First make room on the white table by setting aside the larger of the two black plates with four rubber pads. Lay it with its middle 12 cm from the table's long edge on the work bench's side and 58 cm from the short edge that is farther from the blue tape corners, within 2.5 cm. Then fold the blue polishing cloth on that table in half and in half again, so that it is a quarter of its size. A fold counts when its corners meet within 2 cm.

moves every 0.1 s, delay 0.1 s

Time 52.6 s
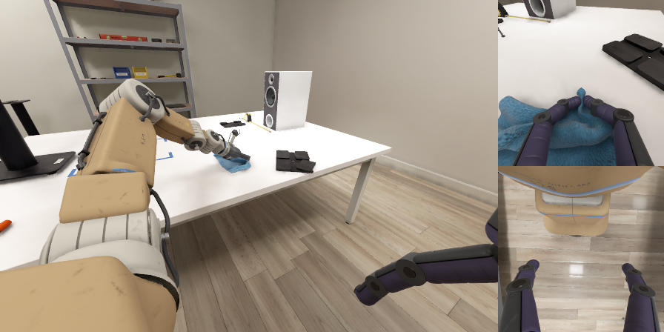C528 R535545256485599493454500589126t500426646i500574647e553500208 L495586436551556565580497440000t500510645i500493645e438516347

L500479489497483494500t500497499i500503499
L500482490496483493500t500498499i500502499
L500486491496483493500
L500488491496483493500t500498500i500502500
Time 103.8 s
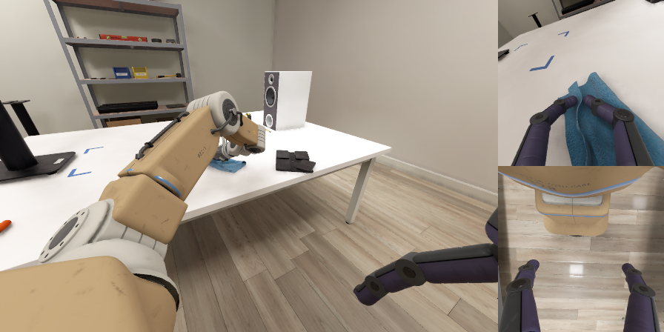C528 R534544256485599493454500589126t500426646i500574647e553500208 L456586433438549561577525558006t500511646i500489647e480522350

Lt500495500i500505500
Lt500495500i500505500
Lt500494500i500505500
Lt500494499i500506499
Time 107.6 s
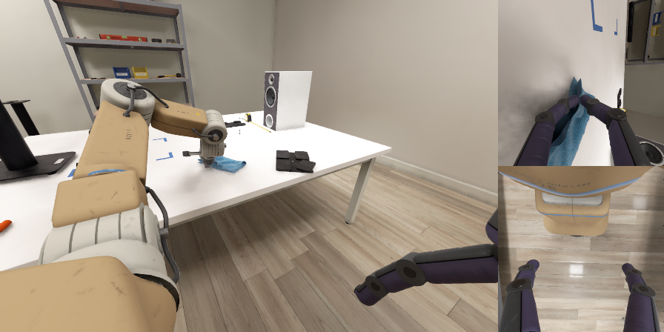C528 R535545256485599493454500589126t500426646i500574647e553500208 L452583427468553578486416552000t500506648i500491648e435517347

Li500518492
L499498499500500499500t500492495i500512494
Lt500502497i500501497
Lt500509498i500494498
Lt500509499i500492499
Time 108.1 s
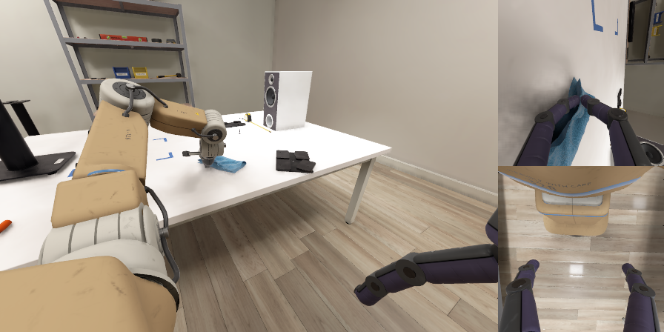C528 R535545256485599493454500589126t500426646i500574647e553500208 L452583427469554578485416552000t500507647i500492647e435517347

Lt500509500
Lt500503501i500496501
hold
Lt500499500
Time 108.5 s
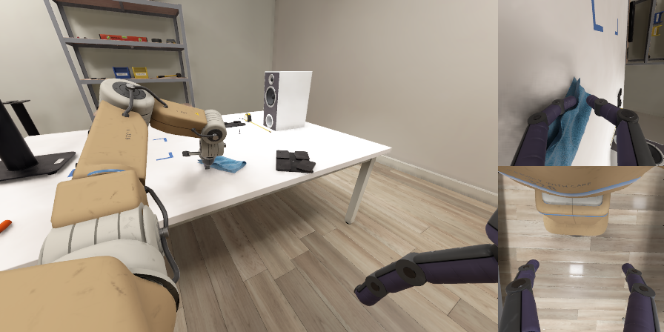C528 R535545256485599493454500589126t500426646i500574647e553500208 L452583427469554578485416552015t500516646i500484647e435517347

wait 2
L497497493499501502500
L495495487498503504500
L494494484497504506500
L495493484496506508500
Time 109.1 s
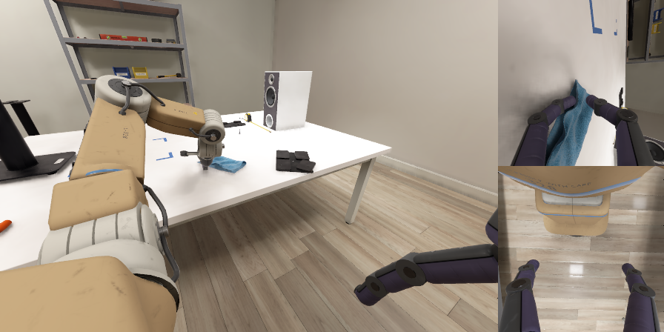C528 R535545256485599493454500589126t500426646i500574647e554500208 L451582423469554578490416554015t500516646i500484647e434516346

L497492488495508510500
L499490492494509513500
L501490495494510514500
L502490496494511514500
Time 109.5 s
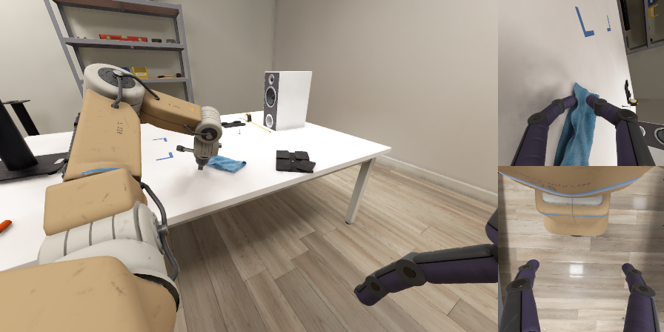C528 R535545256485599493454500589126t500426646i500574647e554500208 L450580419469555578510421560015t500516646i500484647e433511343

L501490497494511514500
L502490497494511514500
L502490497494511514500
L503490497495511513500
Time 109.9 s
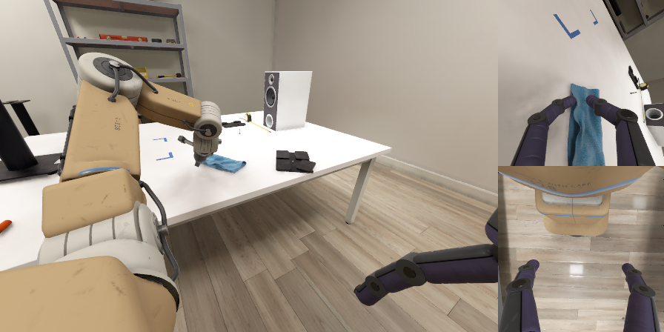C528 R535545256485599493454500589126t500426646i500574647e553500208 L451576418470555578536431563015t500516646i500484647e434507341

L504490498496511513500
L505491499496512513500
L506492499496513513500
L506491499497513513500
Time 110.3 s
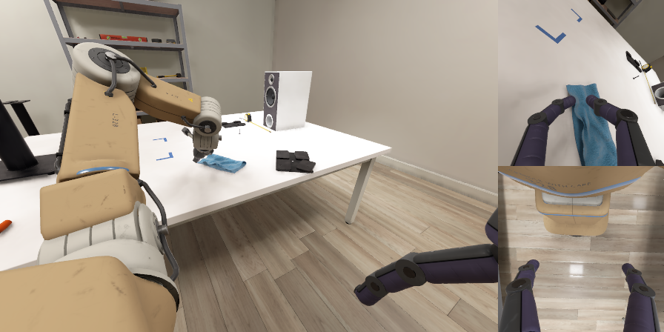C528 R535545256485599493454500589126t500426646i500574647e553500208 L453573418473555579559444559015t500516646i500484647e435504339

L507491500497513513500
L508492501497513512500
L509493502498514512500
L510493502499515511500
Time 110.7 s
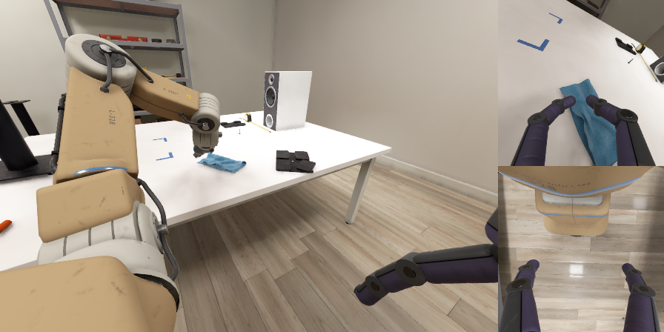C528 R535545256485599493454500589126t500426646i500574647e553500208 L457571419478554581578460548015t500516646i500484647e435502337

L510493502499515511500
L510493502498515511500
L510493502498515511500
L511492502499515511500
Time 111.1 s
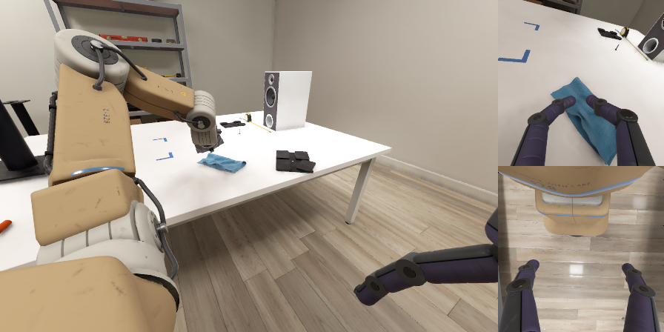C528 R535545256485599493454500589126t500426646i500574647e553500208 L462568420489553584593477527015t500516646i500484647e433500334

L511493503499515511500
L511493503498515511500
L510492503498515511500
L509492502499514511500
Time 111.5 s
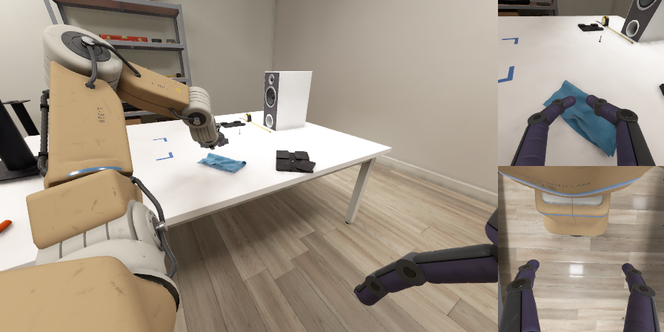C528 R535545256485599493454500589126t500426646i500574647e553500208 L467566422498554584600493507015t500516646i500484647e431499333

L506494501500509507500
hold
hold
hold
L499506502502507499500t500512500i500488500
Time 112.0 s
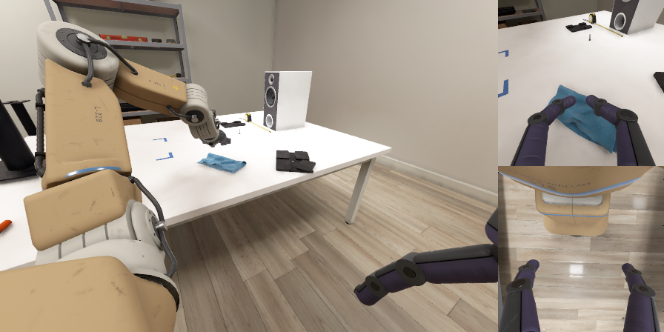C528 R535545256485599493454500589126t500426646i500574647e554500208 L469565422501554584600500499015t500516646i500484647e431499332

L498513506505515498500t500524500i500476500
L497516508506518498500t500523500i500477500
L498515507507518498500t500515500
L498515507507518498500
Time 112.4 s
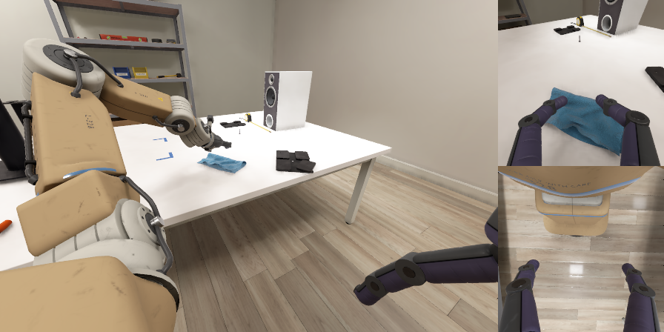C528 R535545256485599493454500589126t500426646i500574647e554500208 L469570425516550585598498483052t500535646i500467647e422505331

L497514507507518498500
L497515508507518498500
L498513507507518498500i500499500
L499507504505511499500
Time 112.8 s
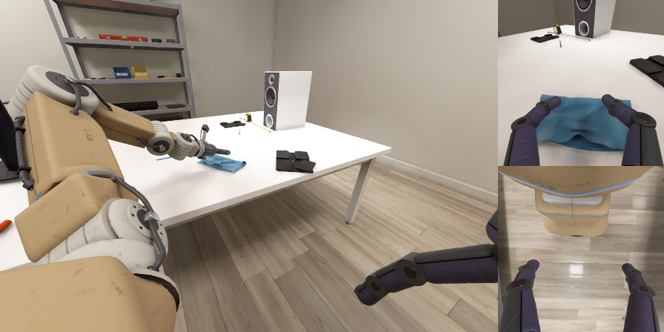C528 R535545256485599493454500589126t500426646i500574647e554500208 L469578429541540582589499455064t500541646i500460647e414516333

hold
hold
hold
L500506499
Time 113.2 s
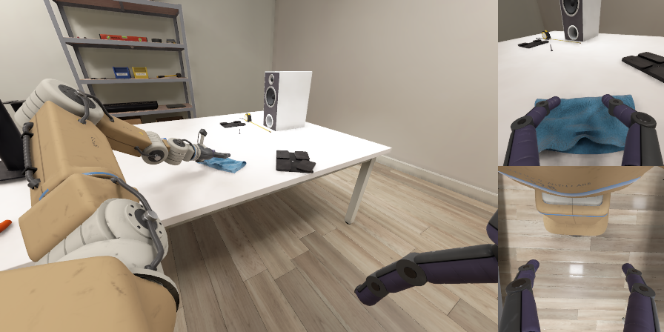C528 R535545256485599493454500589126t500426646i500574647e554500208 L469579429547537580586500449064t500541646i500460647e414518334

L500514499
L500517499
L500514499
L500512499
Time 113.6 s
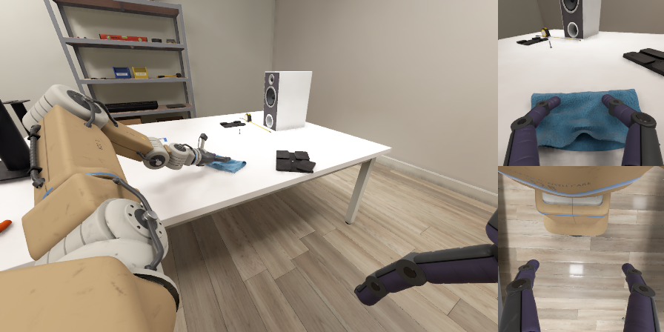C528 R535545256485599493454500589126t500426646i500574647e554500208 L469585429547537580586500449064t500541646i500460647e415521336

L500509499
L499505499
hold
hold
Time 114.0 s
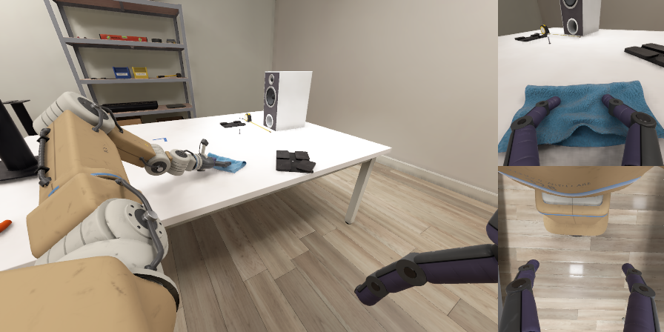C528 R535545256485599493454500589126t500426646i500574647e554500208 L469589429547537580586500449065t500541646i500460647e415523338

L500499499
Lt500495500i500505500
hold
L500499499500501500500t500495500
Lt500495500i500505500
Lt500495500i500505500
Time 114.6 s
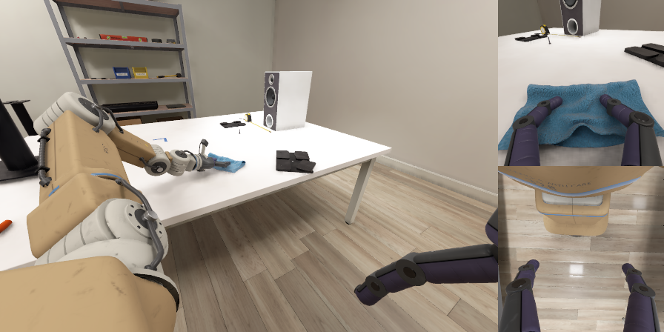C528 R535545256485599493454500589126t500426646i500574647e554500208 L469589429547537580586500449057t500537646i500463647e415523338

Lt500495500i500505500
Lt500495500i500505500
Lt500495500i500505500
Lt500494500i500506500
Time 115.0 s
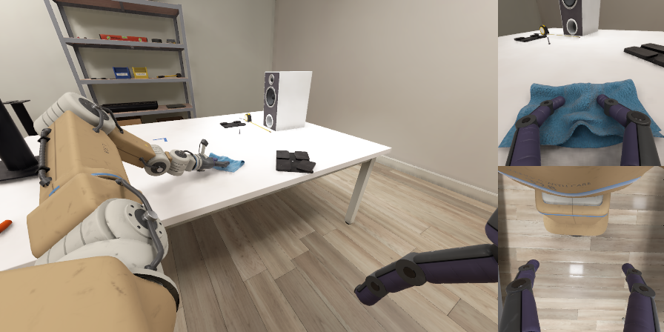C528 R535545256485599493454500589126t500426646i500574647e554500208 L469589429548537580586500449047t500532646i500468647e415523338

Lt500494500i500506500
Lt500494500i500506500
Lt500494500i500506500
Lt500494500i500506500
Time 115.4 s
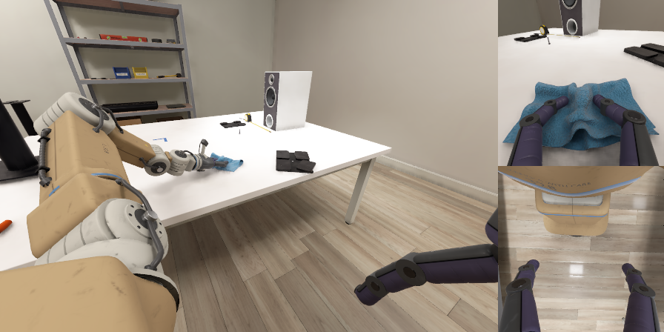C528 R535545256485599493454500589126t500426646i500574647e554500208 L469589429548537580586500449036t500526646i500473647e415523338

Lt500494500i500506500
Lt500494500i500506500
Lt500494500i500506500
Lt500494500i500506500
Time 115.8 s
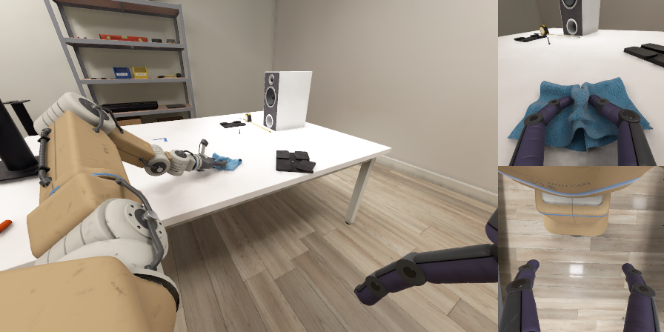C528 R535545256485599493454500589126t500426646i500574647e554500208 L469589429548537580586500449022t500518647i500480647e415523338

Lt500494500i500506500
Lt500494499i500506499
Li500506499
Lt500491496i500513495
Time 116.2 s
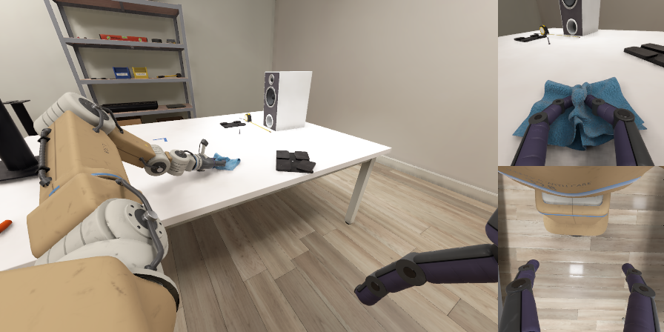C528 R535545256485599493454500589126t500426646i500574647e554500208 L469589429548537580586500449009t500512646i500486647e415523338

Lt500485493i500522489
Lt500482491i500525486
Lt500485493i500522489
Lt500486494i500521490
Lt500487494i500519490
Lt500488494i500518491
L499497499t500490496i500516493
L499487499t500491496i500515494
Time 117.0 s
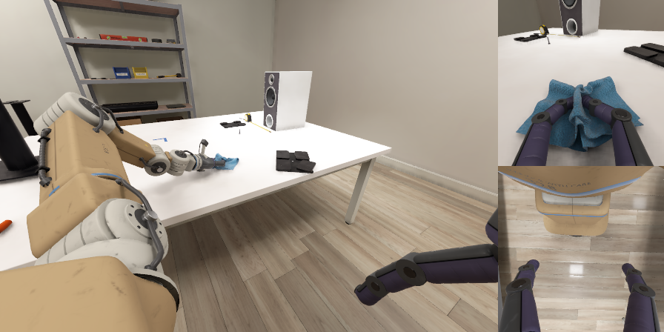C528 R535545256485599493454500589126t500426646i500574647e554500208 L469589429548537580586500449001t500508645i500490646e415523338

L498477500i500514494
L497470500t500492496i500513494e496488491
L497470500500500501500t500493497i500512495e497488491
L496470501501500503500i500510496
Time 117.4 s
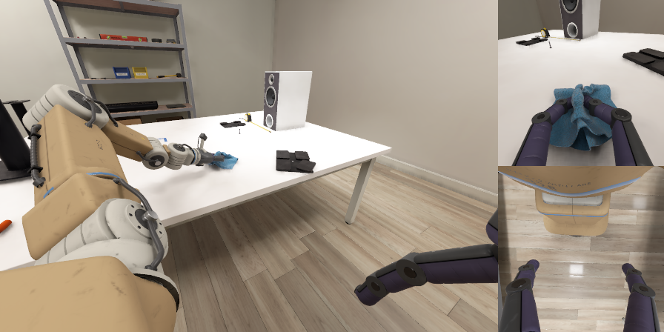C528 R535545256485599493454500589126t500426646i500574647e554500208 L468580430548537580586500449001t500508645i500490646e414518333

L495471502502500506500t500494498
L493475504504500510500i500509497
L492480504505499512500t500495498i500508497
L494487503503499509500
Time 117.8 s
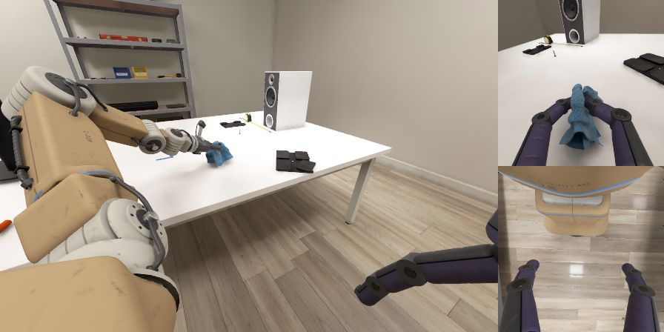C528 R535545256485599493454500589126t500426646i500574647e554500208 L466571431545539581585508449002t500508646i500490646e414512331

L498494500501500504500t500496499i500506498
Lt500497499i500504498
Lt500498499i500503499
hold
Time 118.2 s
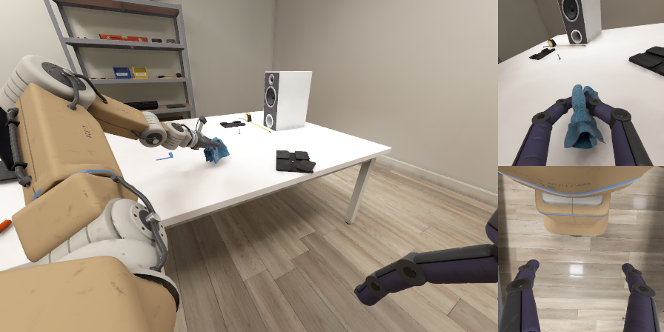C528 R535545256485599493454500589126t500426646i500574647e554500208 L465568432541540582585517450002t500508646i500490646e416509330

Lt500499499i500503499
Lt500499500i500502500
hold
Li500503499
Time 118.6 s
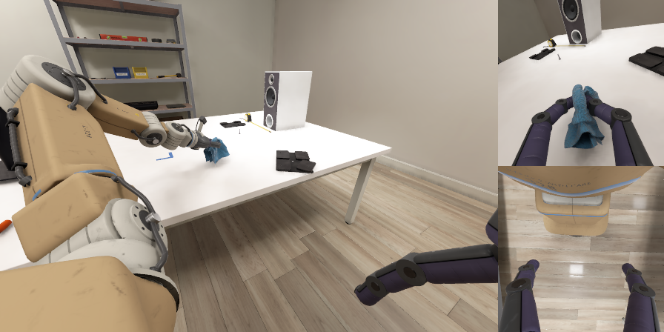C528 R535545256485599493454500589126t500426646i500574647e554500208 L465568432541540582585517450003t500509646i500489647e416509330

hold
hold
Li500502499
hold
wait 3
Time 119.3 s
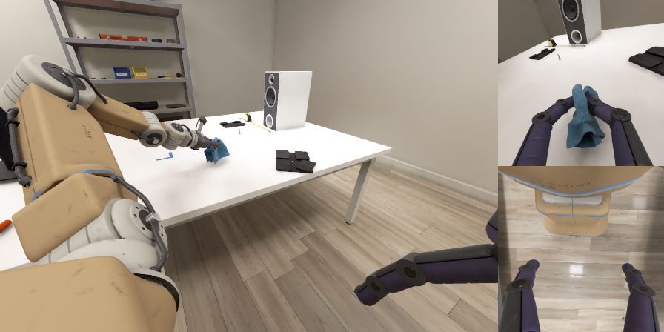C528 R535545256485599493454500589126t500426646i500574647e554500208 L465568432541540582585517450003t500509646i500490647e416509330

hold
L503500497503500506500i500501500
L506503495506499513500
L508505494508499516500
L510506493508499516500
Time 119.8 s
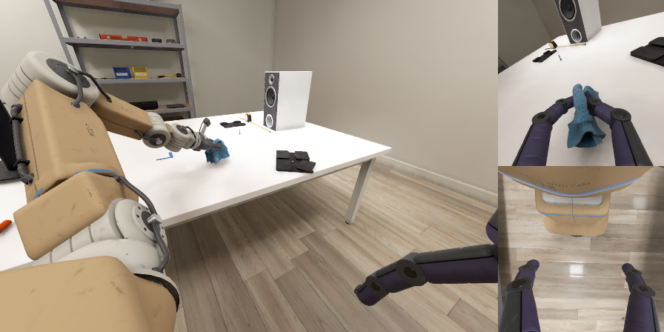C528 R535545256485599493454500589126t500426646i500574647e554500208 L467570431534540585581533452003t500509646i500489647e419507331

L513507491507499515500i500502499
L517508489506499515500
L521509487504499512500e523496513
L523510485502499508500
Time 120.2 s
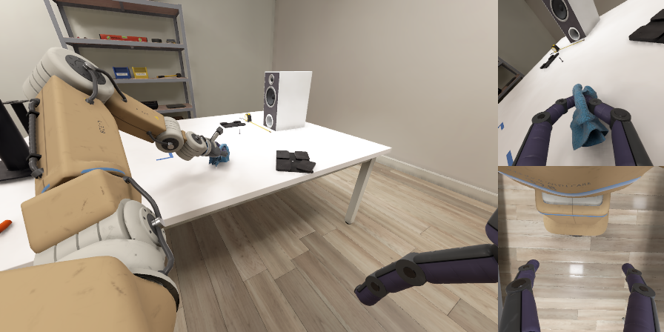C528 R535545256485599493454500589126t500426646i500574647e554500208 L473574427525538589573553457003t500509646i500489647e426506335

L523510485500498505500
L524510485499498504500
L524510485498498502500
L524510485497499499500
